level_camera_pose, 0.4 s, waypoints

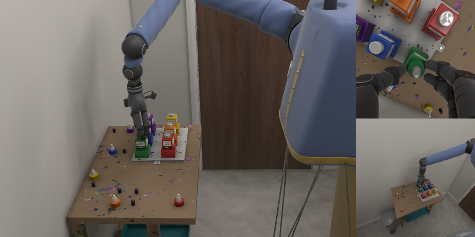R -207 824 1493, 1 100 0, 36 0 -93, 35, tips 0 -30 176, 15 28 178, -15 28 178. Base. Camera 946, -3 46 89, 100 6 0
R448706623501600500536500407035t500500500i500500500m500500500 B500500500

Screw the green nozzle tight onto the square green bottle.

R448706623500600500593500462035t500501500
